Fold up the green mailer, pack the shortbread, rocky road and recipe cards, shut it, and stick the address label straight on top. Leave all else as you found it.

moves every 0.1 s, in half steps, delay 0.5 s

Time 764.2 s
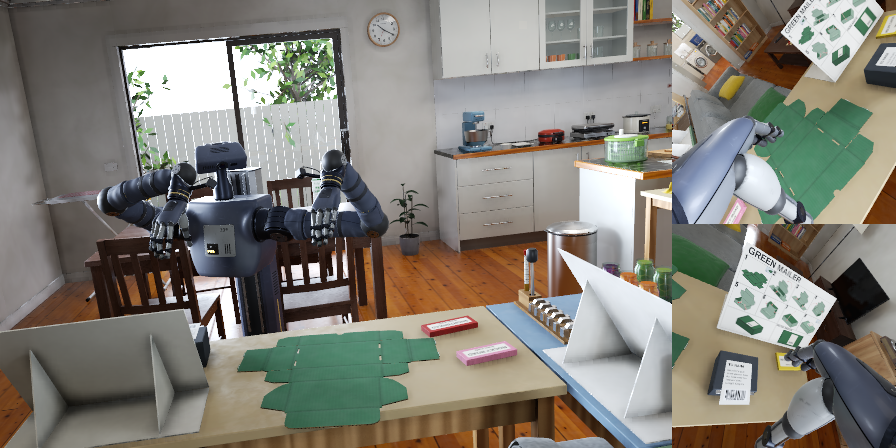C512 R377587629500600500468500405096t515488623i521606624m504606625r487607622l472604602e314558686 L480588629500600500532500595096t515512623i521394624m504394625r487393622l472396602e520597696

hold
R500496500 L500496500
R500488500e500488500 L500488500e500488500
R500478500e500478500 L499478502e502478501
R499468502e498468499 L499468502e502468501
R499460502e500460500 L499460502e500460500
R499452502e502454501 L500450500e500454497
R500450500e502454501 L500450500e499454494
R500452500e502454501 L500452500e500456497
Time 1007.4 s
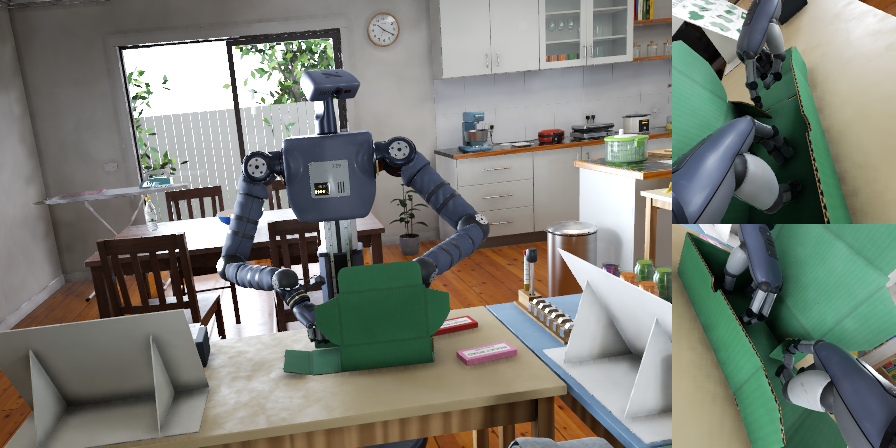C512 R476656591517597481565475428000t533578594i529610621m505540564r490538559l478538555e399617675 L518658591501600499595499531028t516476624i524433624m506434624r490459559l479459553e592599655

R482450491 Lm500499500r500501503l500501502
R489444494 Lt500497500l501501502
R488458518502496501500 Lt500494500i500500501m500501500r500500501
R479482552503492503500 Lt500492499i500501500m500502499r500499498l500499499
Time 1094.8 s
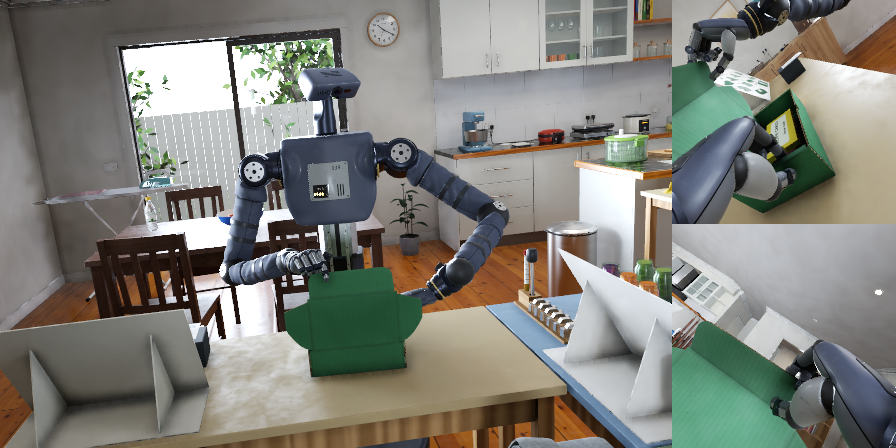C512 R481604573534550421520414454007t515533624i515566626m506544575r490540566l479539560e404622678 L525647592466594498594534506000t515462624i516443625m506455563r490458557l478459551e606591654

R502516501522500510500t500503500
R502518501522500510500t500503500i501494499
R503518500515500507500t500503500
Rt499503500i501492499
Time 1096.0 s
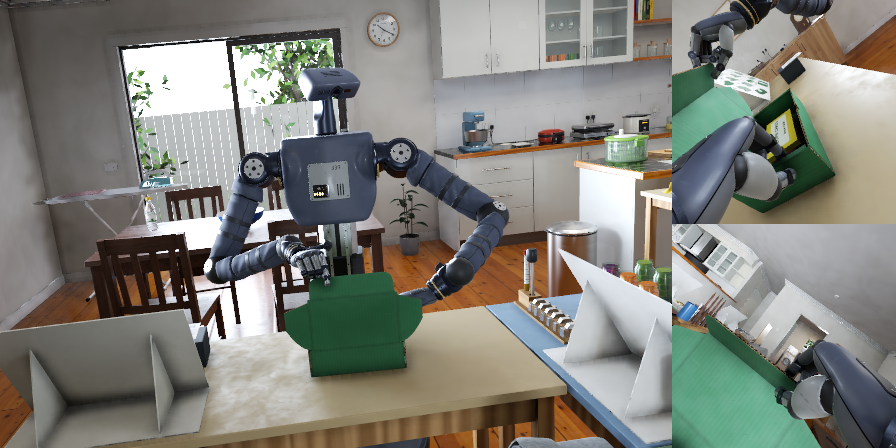C512 R481607576528569433527427437000t516550620i515565625m506543571r490540564l478539558e395616666 L525647592466594498594534506000t515462624i516443625m506455563r490457556l478459551e606591654

Rm500500497l500501498e556530545
Rm500501498r500501497l500501498e559526545
Re563522543
Re560518538
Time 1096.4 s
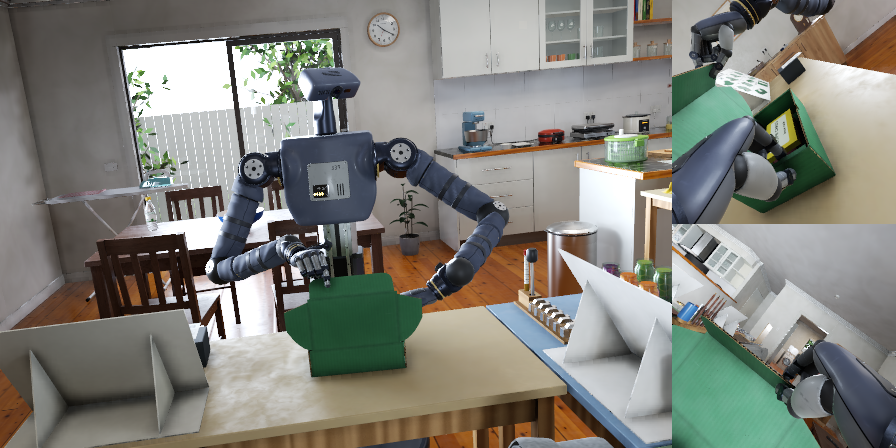C512 R481607576529569433527427437000t517550620i515564624m507544567r490540561l479540555e399618669 L525647592466594498594534506000t515462624i516443625m506455563r490457556l478459551e606590654

Rm500501499r499501499l500501499
Re512502507
hold
Rt502518490r500502499
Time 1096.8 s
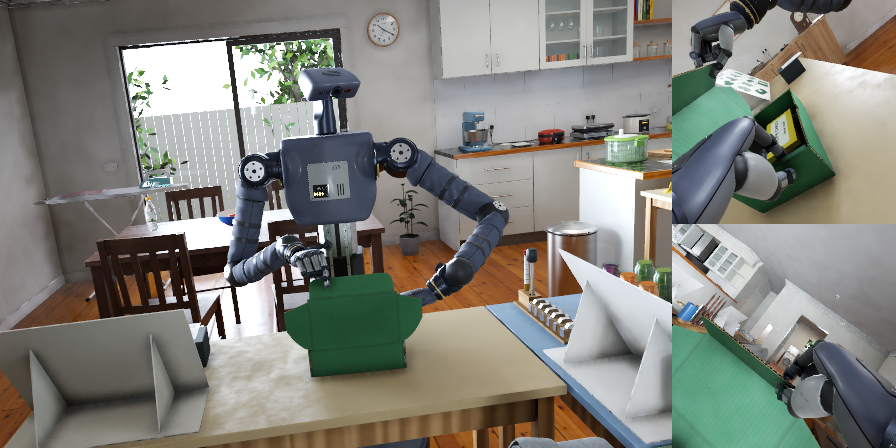C512 R481607576529569433527427437000t517550620i515564624m507544564r490541558l479541553e408623676 L525647592466594498594534506000t515462624i516443625m506455563r490457556l478459551e606590654

hold
R497518507507500503500t501511494i503483494r500501500 Lt503483493i503519492
R489526530512500504500t500502499i500497499r500499500 Lt500497499i500503499
R483534540513500506500t500499500i500501500 Lt500501500i500499500
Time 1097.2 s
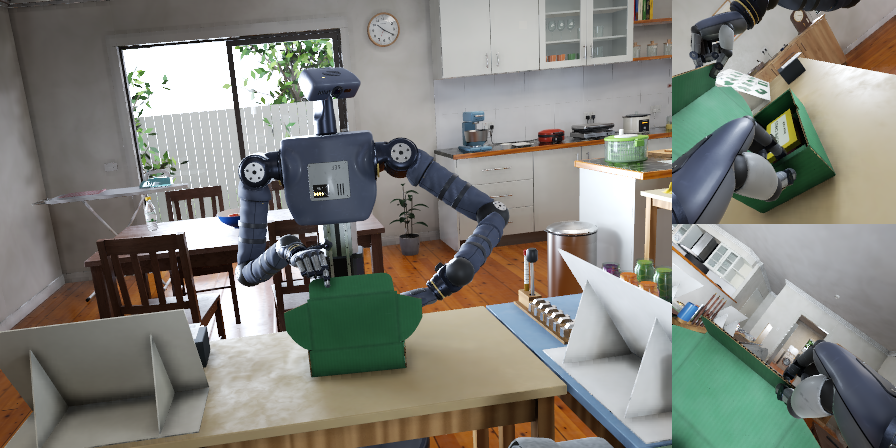C512 R481607576529569433527427437000t517550620i515564624m507545563r490542556l478542552e416625681 L525647592466594498594534506000t515462624i516443625m506455563r490457556l478459551e606590654

R486536524511500506500t500497500i500501500r500499500 Lt500502500i500498500
R491534505t499496500i500500499 Lt500504500i500498500
R497532497t499489502i500502500m500500502r500499502l500499501 Lt501506500i500495499m500500502r500501501l500501501
R500528497t498472503i500514500m500499504r500497503l500500503 Lt500515500i499486499m500499504r500501502l501502503
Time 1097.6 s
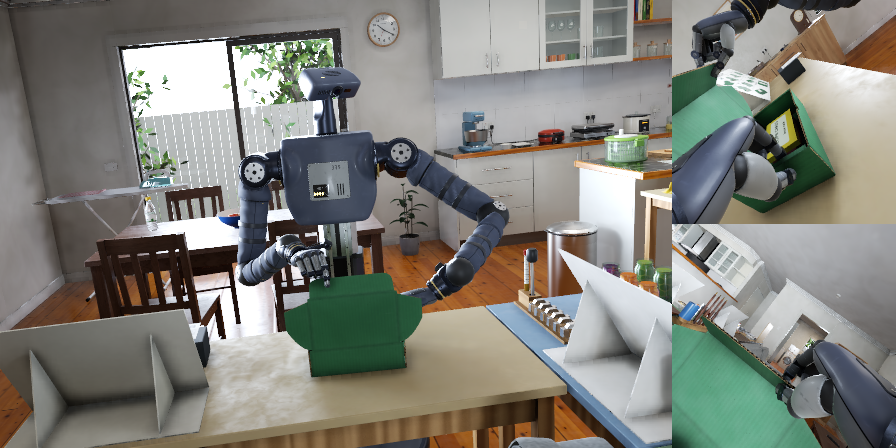C512 R480608579528571435528429435000t517550620i515566625m507545563r490543556l478542551e415625684 L525647592466594498594534506000t515462624i516442626m506455563r490457556l478459551e606590654

R503524497t498467502i500512501m500498510r500499506l500499504 Lt500516501i499485500m500500505r500502506l500502505
R501522496t499469500i500506500m500498508l500499502 Lm500502507r500501504
R501520493t499479499i500498501m499499511r500500503l501498504 Lm500502507r500501507l500500502
R499520492t500488499i500496500m499499510r500500502 L501490498r500501505l501500502
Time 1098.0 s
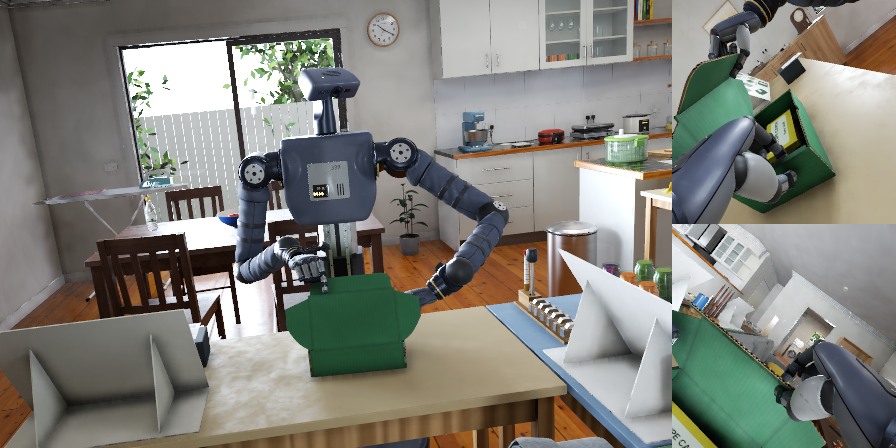C512 R478615583527574438529433432000t516544621i515569624m507546562r490542557l478541552e413625689 L525647591466594498594534506005t515466624i516439626m506455563r490457556l478459551e606590654

R499518492t499496500m499500510r500500502l501499504 L506466502m500500503r500501503e518476499
R499518492t499502501m500500507r500500502l500500502 L516446503r500500501l500500502
Rt500506501m500500504r500500502 L534438502l500500502
R500500500t500508501r500500502 L554440500500500500500r500500501
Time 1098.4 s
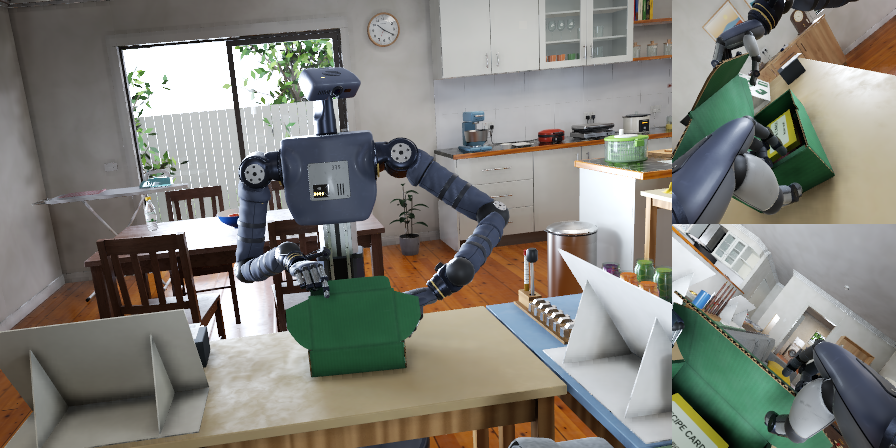C512 R478618582526574438529433432036t515511623i515580625m507544570r490540562l478540555e413625689 L525647592466594498594534506026t515481625i515424626m507456570r490459561l478461556e606590654

R501486506t500509500m500498502 L575452496498500499500
R502470507t500509500m500498500 L577462493493500499500
R502460504t500507500 L557464489480498499500
R501456498m500500498 L532464489468496498500
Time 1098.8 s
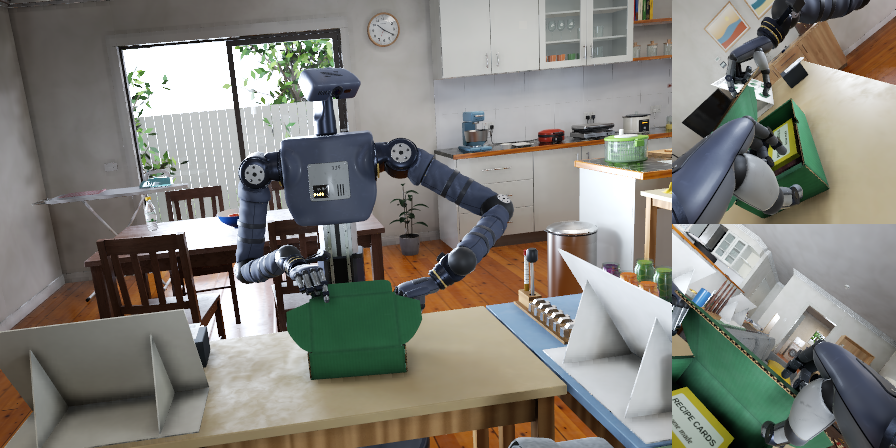C512 R478620581526574438529433432041t515504623i515577625m506544579r490540565l479539559e413625689 L528638592466594498594534506027t515483625i515424626m507457574r490460565l479461558e610586655

R499458492m500500498 L515468491466496498500
R491462480502496501500m501500497 L508470491464496497500
R469464462509488505500m501500497 L504472488464496497500
R454468458513480506500 L504474488466496498500
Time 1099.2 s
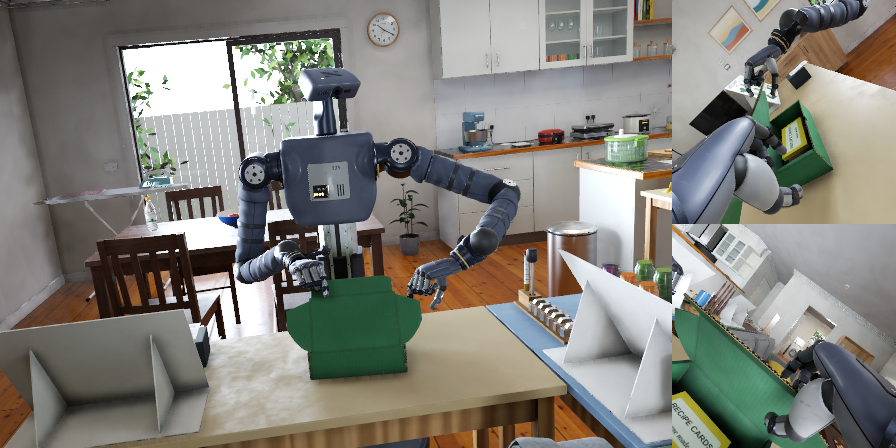C512 R478614582526575439530433432029t515516624i515576625m506542581r490540566l478539559e413625687 L544627591466594490594534504027t515483625i515424626m507457574r490460566l479461559e618574662

R450480473512476507500m500501497 L503474490466494498500e511466522
R453492488511474509500 L502478491470496499500e510466516
R457496496509472508500 L503488497483498499500e503484505
R458498497511470506500
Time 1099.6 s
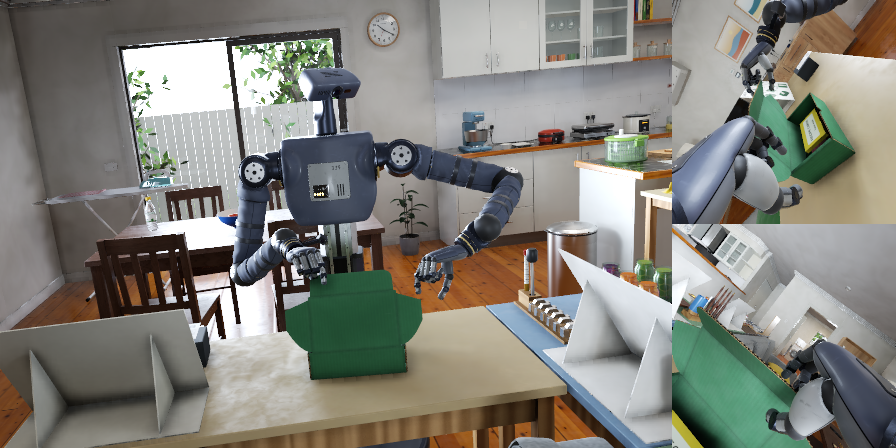C512 R476605578528577442533436431027t515518624i515576625m507543578r490540566l478539559e407623675 L547619587469588464595532498027t515483625i515424626m507457574r490460566l479461559e622567668

R458500495511472506500
R461502497507472508500
R469508506494472511500
R477514512483474515500
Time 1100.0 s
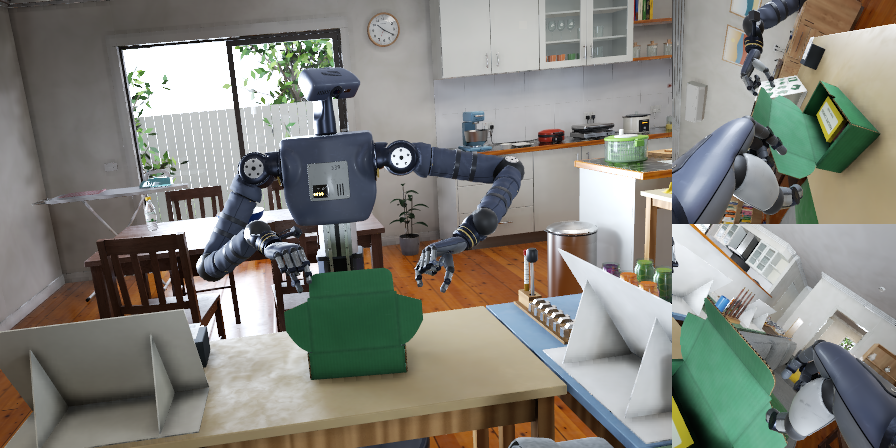C512 R465603574533583455551444434028t515518624i515576625m507544575r490540566l478539559e385609663 L548615585471579446595531494027t515483625i515424626m507457574r490460566l479461559e624561671

R480518515480474515500
R480518515480474515500
R480518512480474515500
R480518512482474516500
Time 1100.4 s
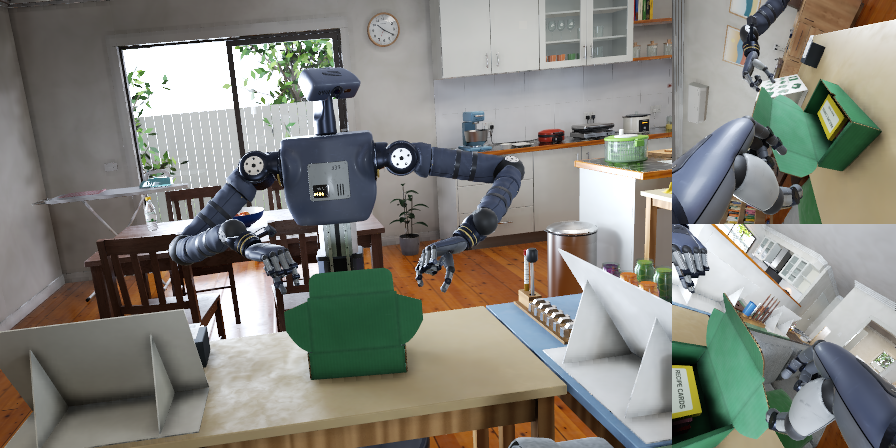C512 R458603574535587464565450443028t515518624i515576625m507544575r490540566l478539559e373596660 L548615585471579446595531494027t515483625i515424626m507457574r490460566l479461559e624561672

R479518514482472516500
R480518515479472517500
R479518514479474517500
R479518514480474515500
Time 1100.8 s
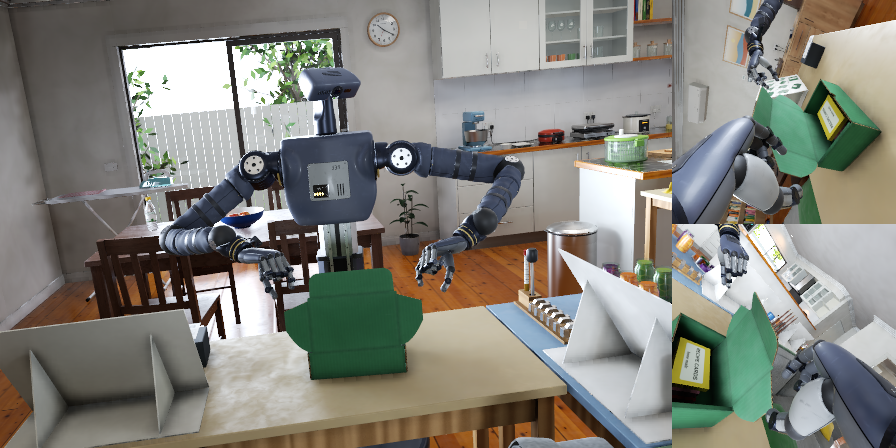C512 R453608577533584458582452468028t515518624i515576625m507544575r490540566l478539559e364587663 L548615585471579446595531494027t515483625i515424626m507457574r490460566l479461559e624561672

R480518512480474515500
R483516509483478515500
R491508505491488508500
hold
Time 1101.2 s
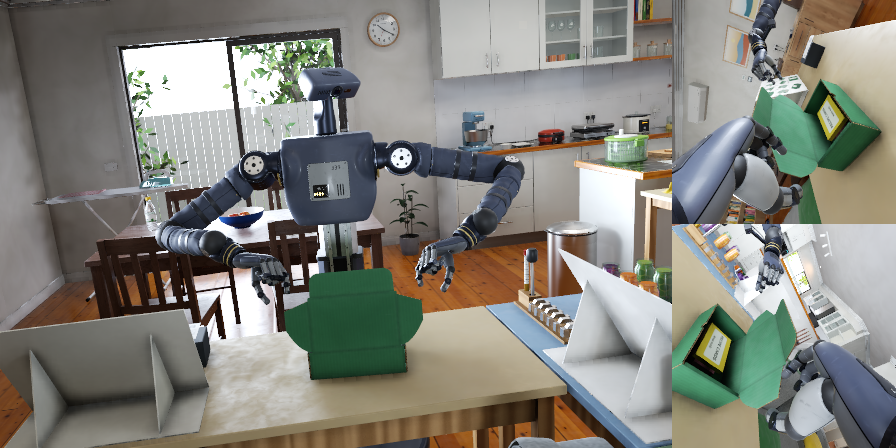C512 R449611580532582452591459489028t515518624i515576625m507544575r490540566l478539559e363585665 L548615585471579446595531494027t515483625i515424626m507457574r490460566l479461559e624561672

hold
R508492493509510492500t500502500i500498500 L490510500512502502500t500497500i500503500
R516482487518518484500t501503500i501496500m500500499 L477522500522504502500t500494500i500506500
R520480485522522482500t501511499i501489499m500500497r500501498l501500498 L474528500524504502500
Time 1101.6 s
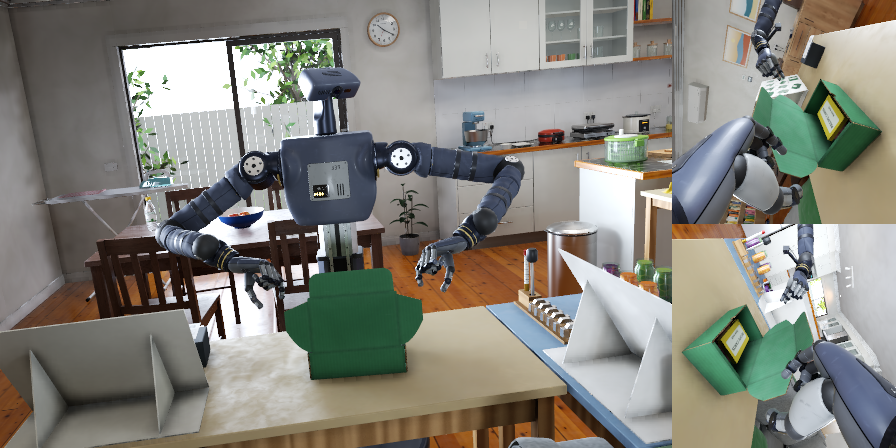C512 R445614582532579447594469511028t515518624i515576625m507544575r490540566l478539559e362585667 L548615585471579446595531494027t515483625i515424626m507457574r490460566l479461559e624561672

R520480485519524482500t500502500i500498500m499500500r500501500l501500500 L476530498526504503500t500497499
R518478487519522482500t500509499i500492499m500500499r500500498l500500499 L474528500527506501500t501490498i502511498m500500498r500500498l500500499
R518478487521522481500t499496501i499504501m500500502r500500501l500500501 L473528502526506500500t500497499i500504499m499500500r500500499l500500501
R518478487521522481500t500496501m500500501l500500501 L470528499524504502500t501493499i501508498m500500498r500500498l500500499
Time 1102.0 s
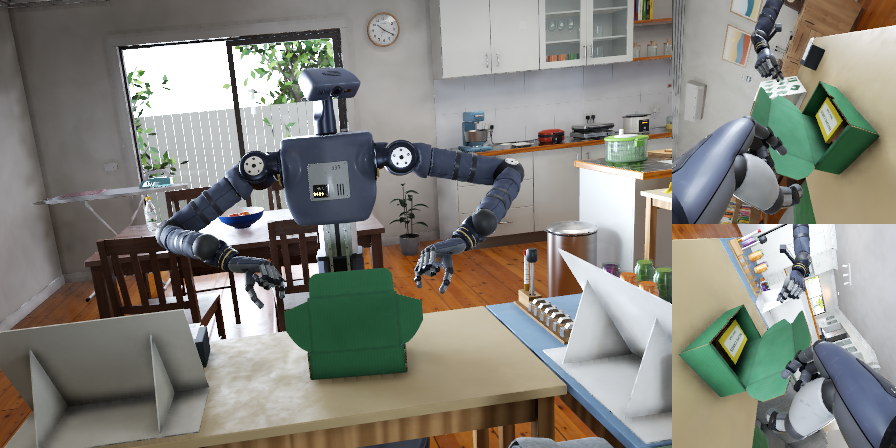C512 R446613581533580450593463502025t515519624i515575625m507544574r490540566l478539559e362585666 L545617585470583453595532495024t515480625i515426626m507457574r490460566l479461559e622565669

R518480487519522482500r500500501 L466530498524504502500t499504501i499495501m500500501r500500501l500500501
R517480485519524482500i500502500 L463532498526504500500
R518480487518524481500 L460534499526506500500
R523484490515526481500 L463540498521504499500
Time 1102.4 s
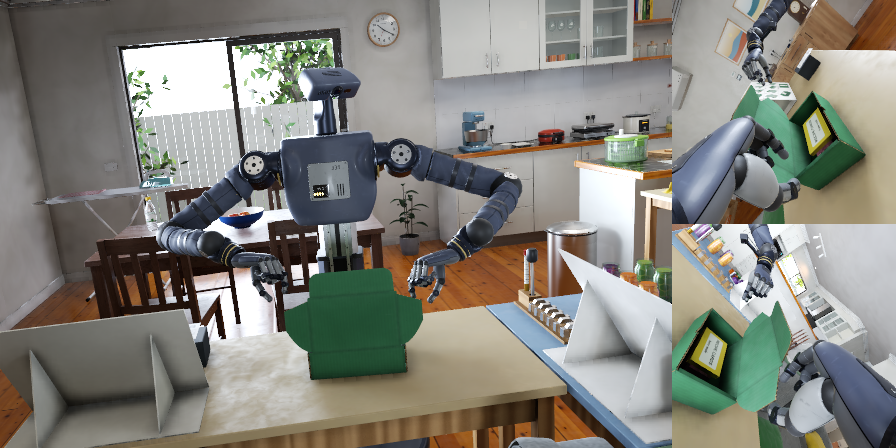C512 R451608578536583457585452479015t515526624i515568625m506544573r490540565l479539558e363586663 L540624586467590471594534498011t516472623i516436624m506457573r490460565l479461559e618574662

R531488494509528482500 L468544498516502500500
R540494498500528484500 L480544499510502500500
R544498502491530485500 L489542501
R545500505487532487500 L494542501e488514496
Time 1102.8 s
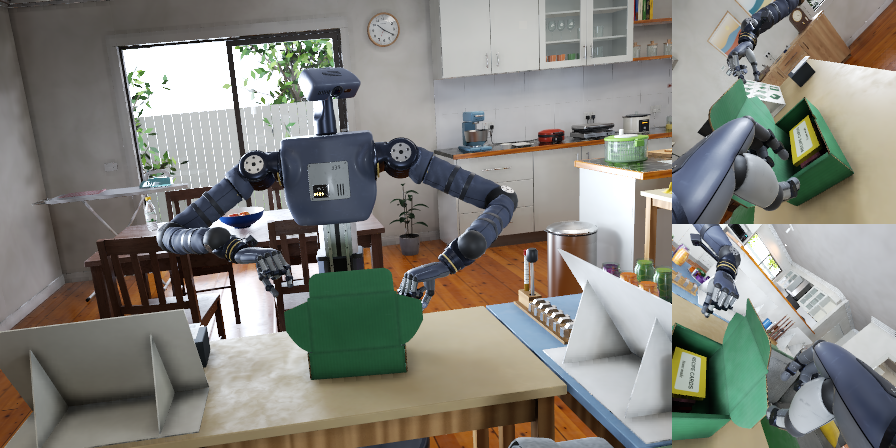C512 R454604575540583462574446460022t515521625i515573626m506544574r490540566l479539559e364586661 L533631586466593488594534501016t515475624i515432625m506457574r490460566l478461560e613580656

R546502503486532489500 L497540500
R552502503488534493500 L499522502
R554502503489534494500 L499508502
R557502502491532495500
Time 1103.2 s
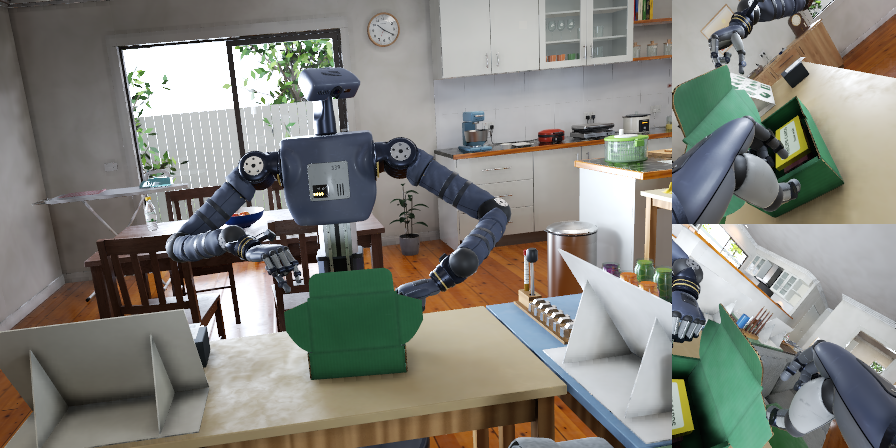C512 R462602574543579457557439445023t515521625i515573626m506544574r490540566l479539559e370594661 L527640586466594499594534503017t515476624i515431625m506457574r490460566l478461560e606588650

R554502503494528498500e636538542
R533502501497518500500e577516523
R510500500e525504507 L500500500
Re503502503
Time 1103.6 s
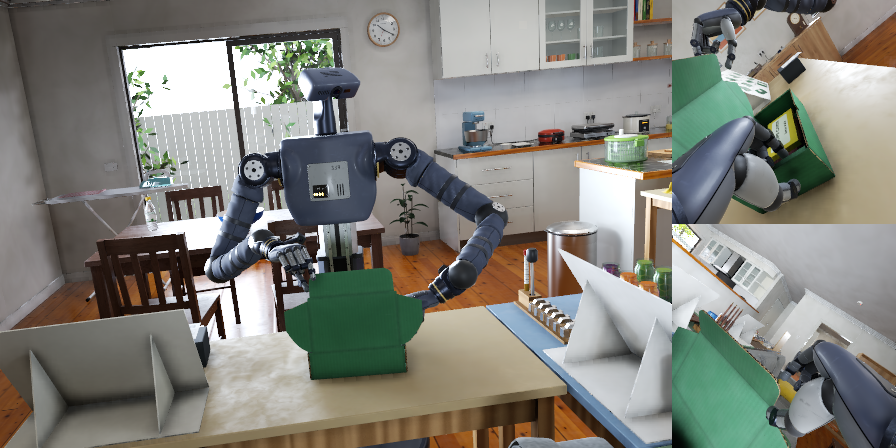C512 R472602574536571440537430439023t515521625i515573626m506544574r490540566l479539560e395617671 L526647586466594499594534503017t515476624i515431625m506457574r490460566l478461560e604590649

hold
hold
Le493512505
Le487524513
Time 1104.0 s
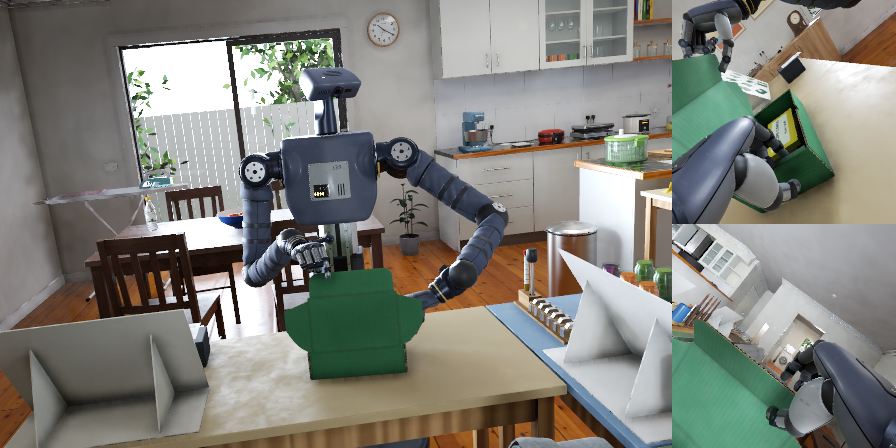C512 R481602574527568432525427436023t515521625i515573626m506544574r490540566l479539560e421626679 L526647586466594499594534503017t515476624i515431625m506457574r490460566l478461560e604590649

Le483528515
Le486524512
hold
hold
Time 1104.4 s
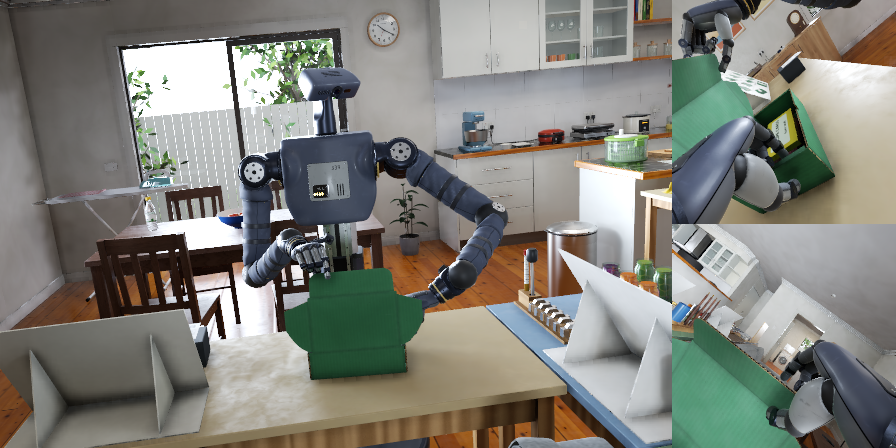C512 R481602574527568432525427436023t515521625i515573626m506544574r490540566l479539560e422626680 L526647586466594499594534503017t515476624i515431625m506457574r490460566l478461560e604591649

L501498498
hold
hold
R499502502494500498500t500505500i500495500 Lt500495500i500504500
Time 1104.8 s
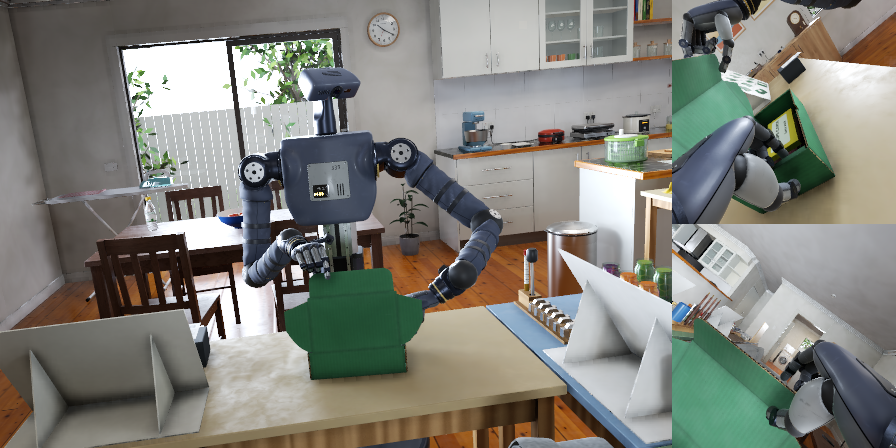C512 R481602574527569432525427436023t515521625i515573626m506544574r490540566l479539560e422626680 L526647587466594499594534503017t515476624i515431625m506457574r490460566l478461560e601596653

R498504506488502496500t500506500i500494500e492500522 Li500505500
R498502506487502494500t500506500i500494500 Lt500495500i500505500
R499502504487500494500t500505500i500494500e493500518 Lt500495500i500505500
R500502500489500494500t500505500i500494500 Li500505500
R500502500493500497500t499505500i500494500 Lt500496500i500506500
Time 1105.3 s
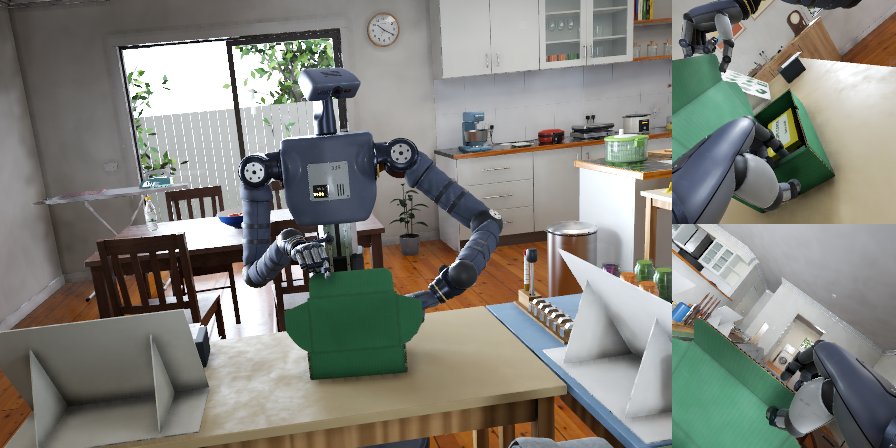C512 R481602574527567431525426438022t515521625i515572626m506544574r490540566l479539560e422626680 L526647586466594499594534503016t515475624i515431626m506457574r490460566l478461560e601596652

R499504502494500498500t500505500i501494500 Lt500496500i501506500
R499504502494500498500t500500499i501494500 Lt500496500i501506500
R500504500494500498500i501494500 Lt500496500i500501500
R500504500t500499500i501494500
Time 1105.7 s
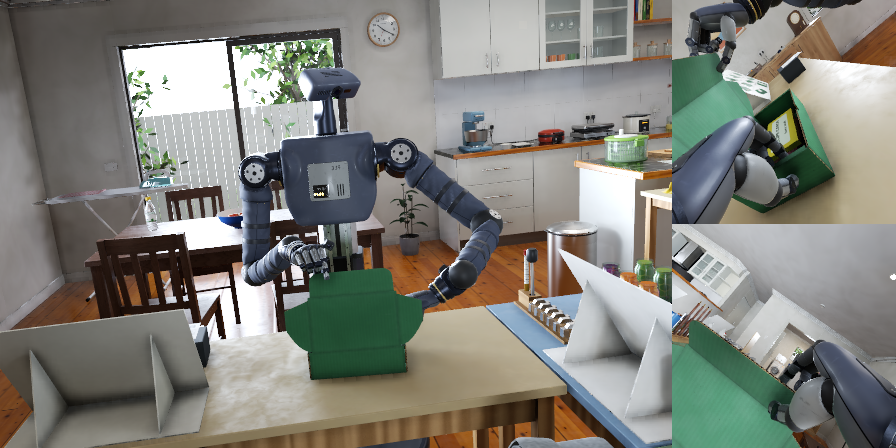C512 R481602575529559425521419445010t515529625i515564626m506544574r490540566l479539560e420626685 L526647586466594499594534503006t515468624i515438626m506457574r490460566l478461560e601596652

R500506500498500499500i501494499 Lt501489496i502514495m500500499r500500499l501500499
R500508500t500508499i501492497m500500499 Lt503479491i505526489m500500497r500500497l501500497
R500510500t502520494i503482492m500500497r500500497l500500498 Lt504471486i507533483
R500510500t503529489i505476487m500500497l501500497 Lm500500497r500500497l501500497
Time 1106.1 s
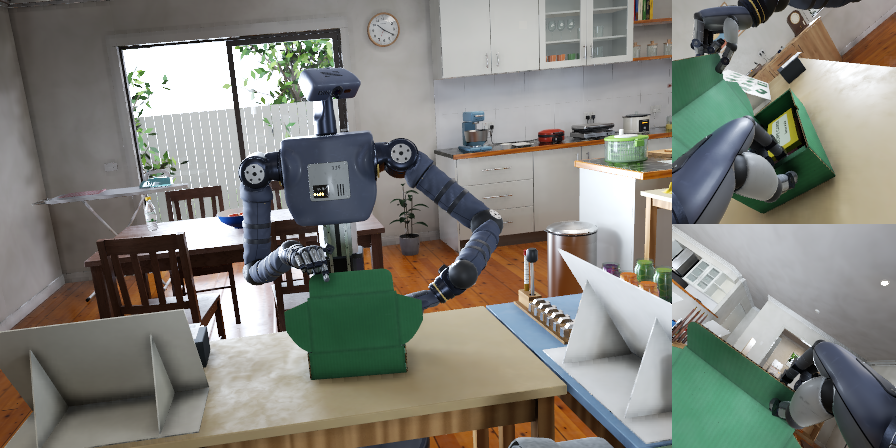C512 R481603575530555422520417448006t515530624i516557626m506544574r490540566l479539560e421626687 L526647586466594499594534503001t515465625i516442626m506457574r490460566l478461560e601596652

R500510500t503529487i505476486m500500497r500500497 Lm500500497r500500497l501500497
R500512500i505476486m500500497r500500497l501501497 Lm500500497
R501514498i505475486m500500497r500500497 Lm500500497r500500497l500500498
R500514497t502526488m500500497r500500497l500500498 Lm500500497r500500497l500500498
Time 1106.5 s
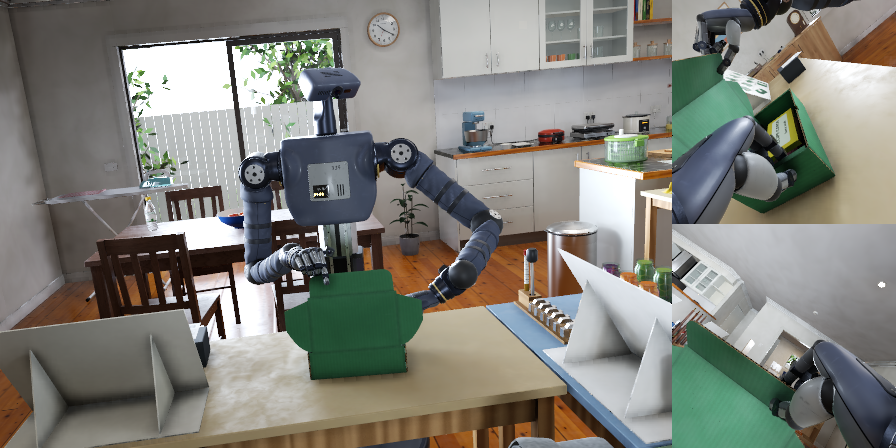C512 R481604575530555422520416449000t515533624i517548624m506544573r490540565l479539559e422626689 L526647586466594499594534503000t515463624i516444626m506457572r490460564l479461557e601596652

Rt502525489m500500497r500500497l500500498
Lm500500497r499499498l500499498
Rm500500497r500501497l500501498
hold
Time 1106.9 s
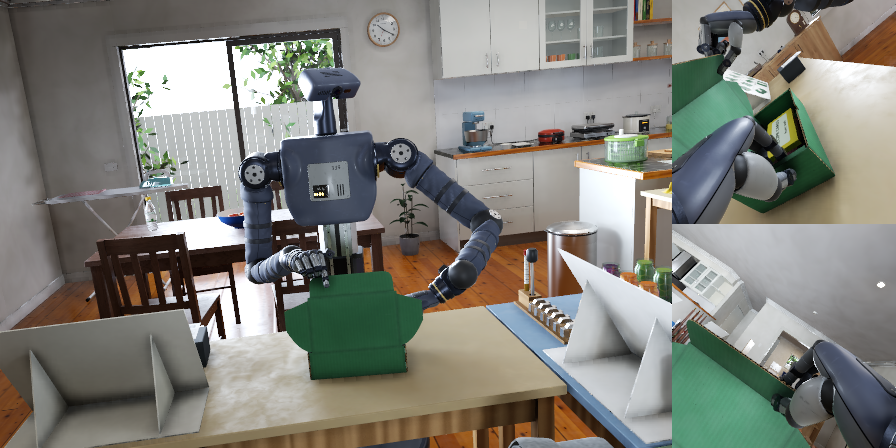C512 R480605575531554422519416449000t516536623i517548624m506545570r490540562l479540556e422626690 L526647586466594499594534503000t515462624i516444626m506456569r491460561l480461555e601596652

R500510497500500500500 Lm500499498r500499499l500499499
R500512500493500497500m500500497r499501499l500501499
R500514503484500495500
R502514501481500495500 Lr500499499l500499499
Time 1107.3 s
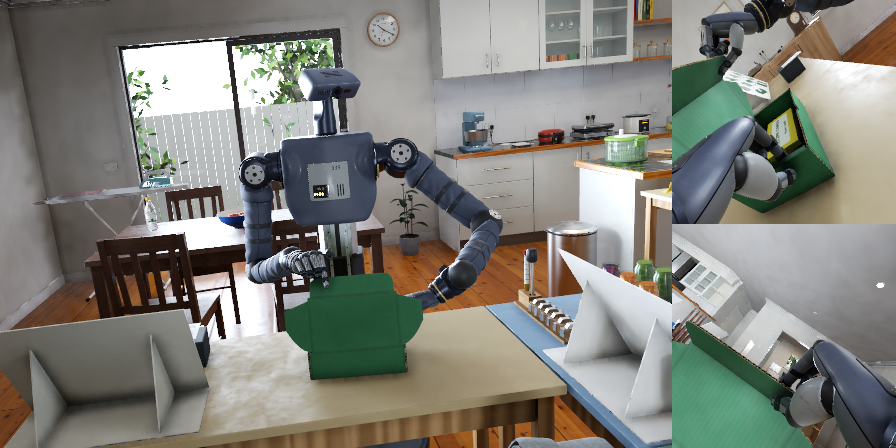C512 R480606575531554421519416450000t516536623i517548624m506545567r491540559l479540553e422626690 L526647586466594499594534503000t515462624i516444626m507456565r490460558l479460552e601596652

R501516498481500492500i505474485r500502499
R501516496481500492500
R501516496481500492500
R501514496488500496500
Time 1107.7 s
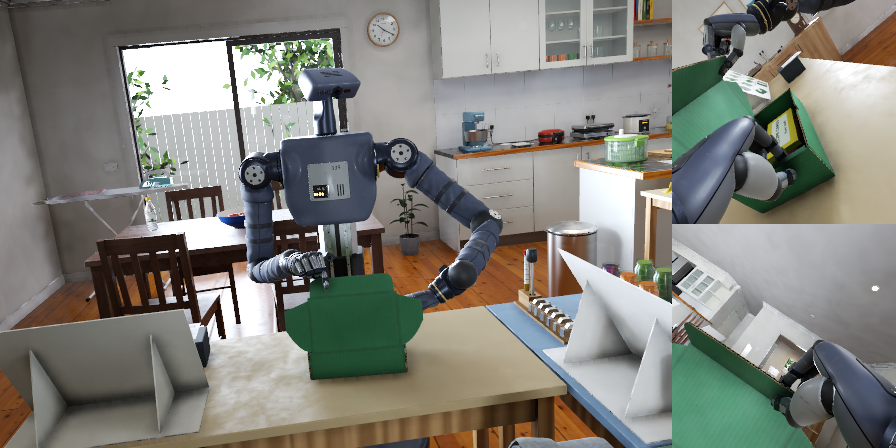C512 R480606576532549419517413454000t516536623i517548624m506545564r490542557l479541552e423626692 L526647586466594499594534503000t515462624i516444626m507455563r490459557l478459551e601596652

hold
hold
hold
R498512499t501513495i502486493
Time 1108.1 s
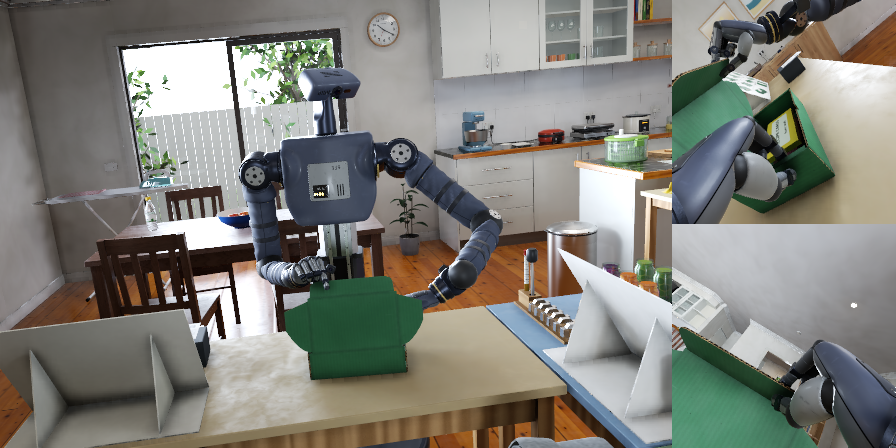C512 R480607576534534413512406468000t515536623i517548624m506545562r490543556l478542551e430626697 L526647586466594499594534503000t515462624i516444626m507455563r490458556l478458551e601596652

R496518502t500499500i500499500
R497522503t500498500i499501500
R499524502t499497500i499501499
R498524499503500503500t500495500i500500498
R498522499506500502500t500492500i499508499m500500502r500499502l500499502
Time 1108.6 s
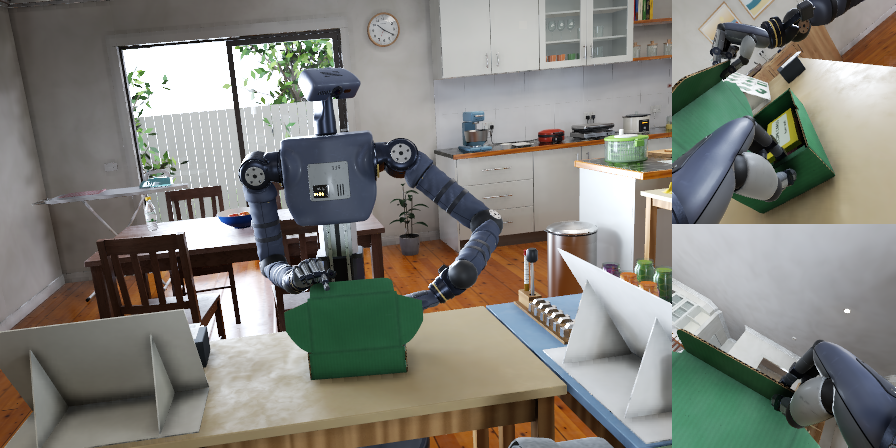C512 R480608576535530411511405472000t515536623i518548624m506545562r490543556l478542551e433626698 L526647586466594499594534503000t515462624i516444626m507455563r490458556l478458551e601596652

R497522497507500503500t500485501i498517498m500497505r500498505l500499504
R497522495509500505500t500480501i499525497m500499508r500499504l500499503
R498518493513500506500t500486501i499522498m500499512r500498506l501499505
R499512494516500505500t500494500i500509500m500500510r500499505
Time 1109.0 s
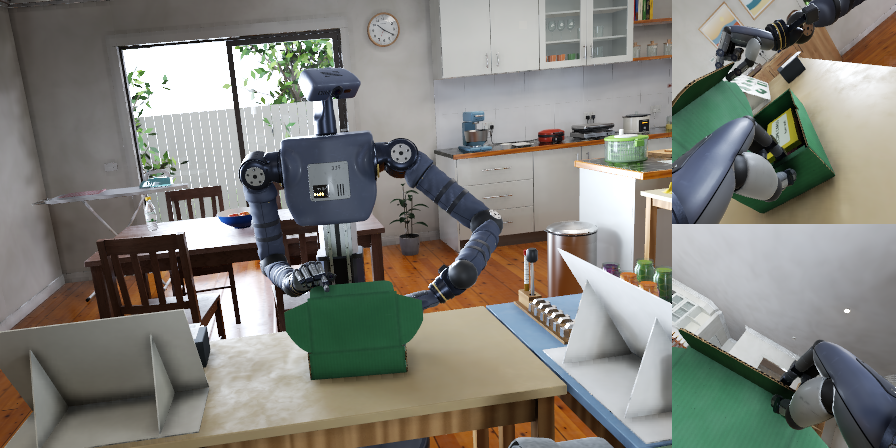C512 R480611577535531411511405472003t515533623i517557626m506545562r490543556l478542551e433626700 L526647586466594499594534503000t515462624i516444626m507455563r490458556l478458551e601596652

R498510496519500508500t500499500i500498502m500500509l501499504
R500510497525500510500i500494502m500501505r500500502l500500502
R499510494528500510500i501490502r500500502l500500501
R498512493527500511500i501489501m500500497
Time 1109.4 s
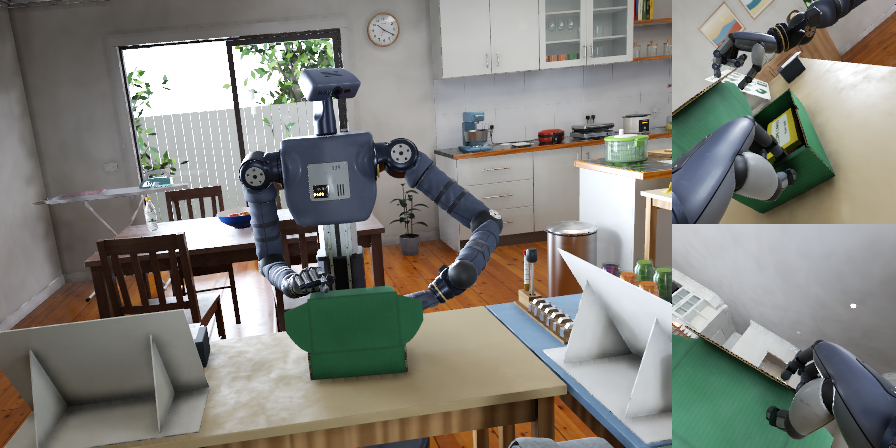C512 R480615577534538414514408465034t515515624i515582623m506544570r490541561l478540555e430626700 L526647586466594499594534503000t515462624i516444626m507455563r490458556l478458551e601596652

R498510496527500511500i501489500m500499495
R498508496527500511500i501489500
R497508495525500510500
R497508495524500509500i501491500
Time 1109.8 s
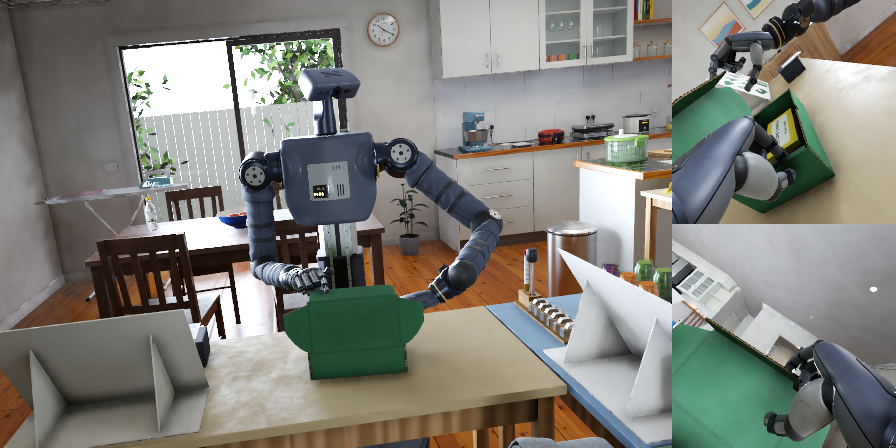C512 R479617576532552420519414452037t515513624i514587625m506544579r490541565l479539559e425626697 L526647586466594499594534503000t515462624i516444626m507455563r490458556l478458551e601596652

R497508497515500507500i500491499
R498510499507500503500
Ri500491499
hold
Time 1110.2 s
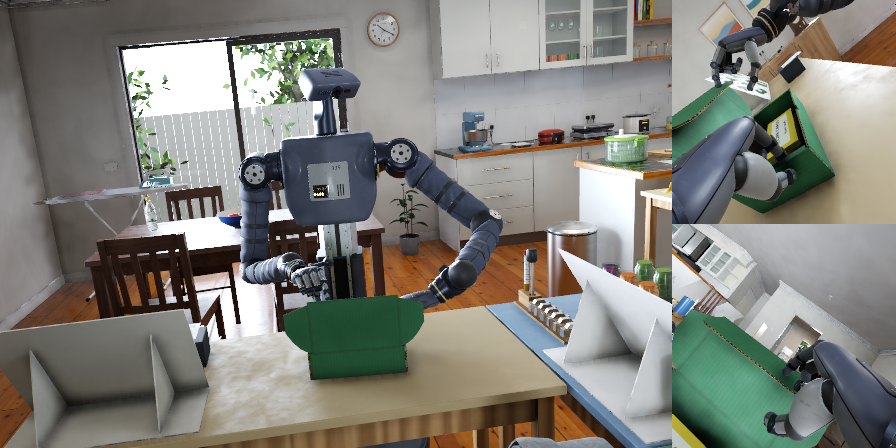C512 R479618576527569433525428436034t515514624i515582626m506543575r490541566l479539559e416625687 L526647586466594499594534503000t515462624i516444626m507455563r490458556l478458551e601596652

hold
hold
Ri500496500
R499498502 Lt501486495i503517494
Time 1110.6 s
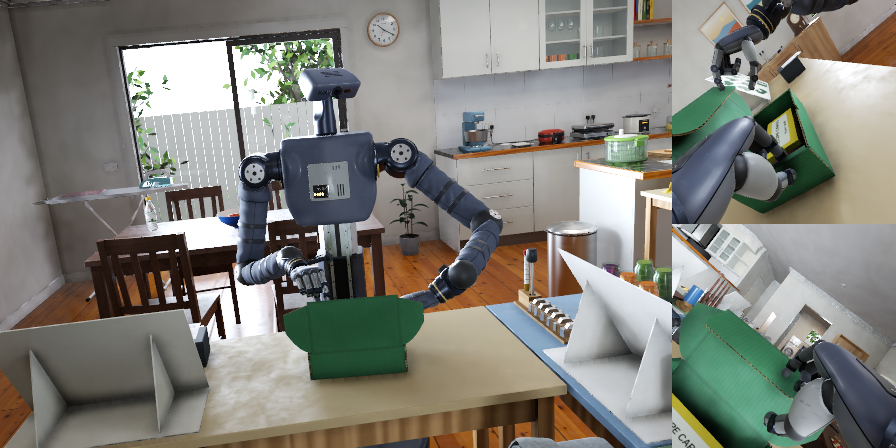C512 R478619576525574437527432432032t515514624i515579625m506543574r490541566l479539559e415625684 L526647586466594499594534503000t515462624i516444626m507455563r490458556l478458551e601596652

R498486509i500497500 Lt501500500i500501500
R500474513i500498499 Lt500502500i500499500
R500466510i500499499 Lt500502500i500498500
R499462504i499500500 Lt500503499i500497499
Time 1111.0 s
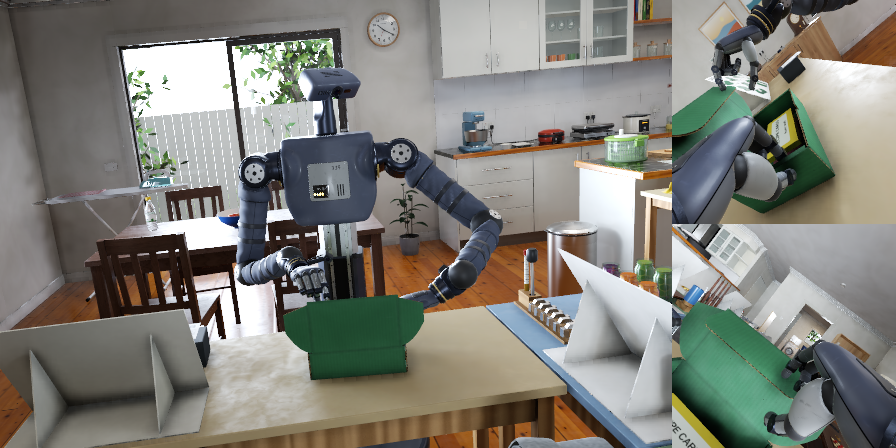C512 R478619576525574437527432431032t515514624i515577625m506543574r490541566l479539559e415625684 L526647586466594499594534503000t515462624i516444626m507455563r490458556l478458551e601596652

R500462497i499501500 Lt500507500i499492499m500500502r500501502l500501501
R489462481503496503500i500502500e470488448 Lt500516500i499483498m500500504r500501506l501502505
R469458462509488505500i500503500e430468411 Lt500515501i499485500m500501504r500501505l500501504
R453464460513480506500e404450408 L500486500m500501507l501502504
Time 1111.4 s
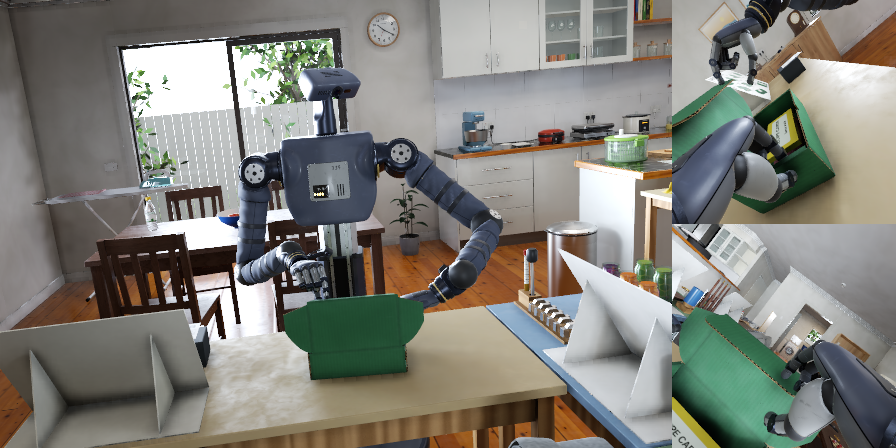C512 R478615578525574438527433431031t515514624i515576625m506543574r490541566l479539559e414625684 L526647586466594499594534503001t515465624i516442626m507455563r490458556l478458551e601596652

R449480474515474507500e396440432 L506460502m500501507r500500502l500501504
R452492490512472507500i500501500e395434455 L520442503r500500502l501501504
R457496499509472508500 L537438504r500500502
R459498500511472506500 L560442499m500500501r500500502
